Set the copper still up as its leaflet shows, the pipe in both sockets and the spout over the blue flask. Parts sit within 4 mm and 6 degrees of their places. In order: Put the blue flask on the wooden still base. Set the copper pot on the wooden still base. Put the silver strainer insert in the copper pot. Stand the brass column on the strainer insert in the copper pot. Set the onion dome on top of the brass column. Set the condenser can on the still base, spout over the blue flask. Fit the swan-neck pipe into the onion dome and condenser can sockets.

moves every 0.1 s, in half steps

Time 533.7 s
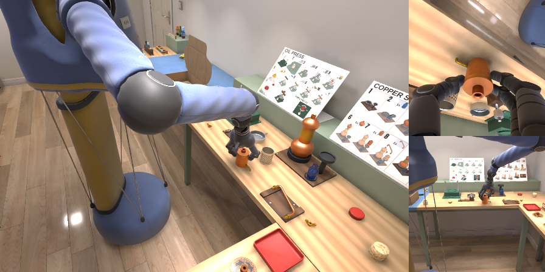C536 R551675457520594529418500557049t500465676i515537678m485536678e473552352

R502446502500506500500
R520416499500518500500
R542400496500532500500e508462501
R566398494500542500500e524458512
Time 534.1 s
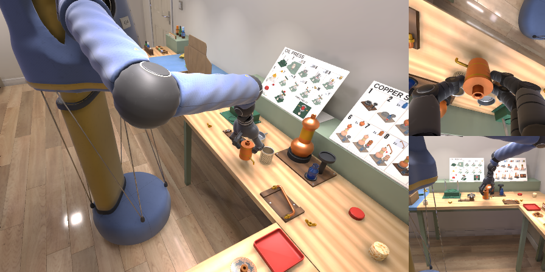C536 R556660456523593527426499567049t500465676i515537678m485536678e473547350

R586406493500550500500e538460522
R596414491498554502500
R595420489498556502500
R598424491500558500500
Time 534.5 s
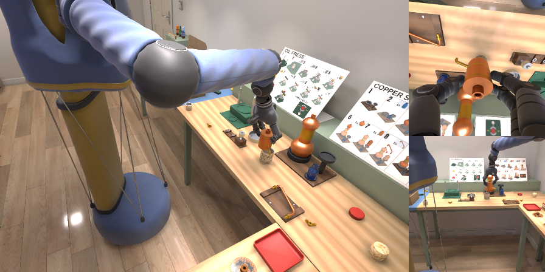C536 R575643453530594516456499590049t500465676i515537678m485536678e482539356

R598432491500558498500
R600440491498558498500e565474557
R602450490498556500500e571474568
R610460491498558500500e577478577
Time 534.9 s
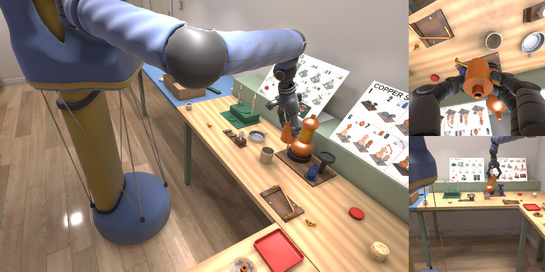C536 R593632450534594505491498600049t500465676i515537678m485536678e496533367

R614472490498558500500e578484587
R618484490498558498500
R621496487498556498500e582472611
R619514487498552498500
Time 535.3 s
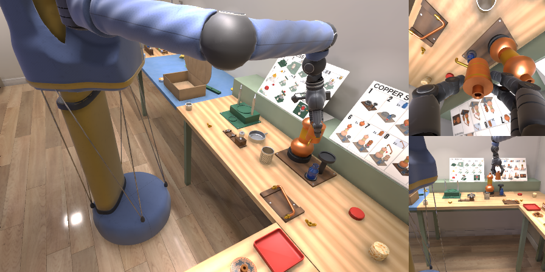C536 R621629446531595489537498593049t500465676i515537678m485536678e512529387

R616518488498548498500
R578550492498540498500
R542568496498532498500
R514564498498518498500
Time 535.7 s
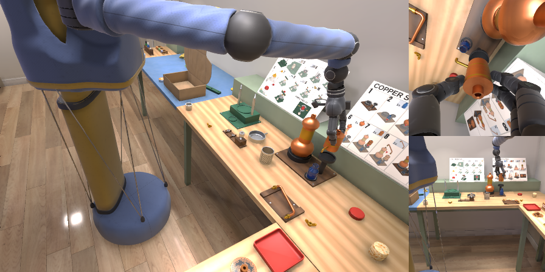C536 R638636444526595481561499579049t500465676i515537678m485536678e524534407

R502542500497506496500
R494520501
R494504503500500498500
hold
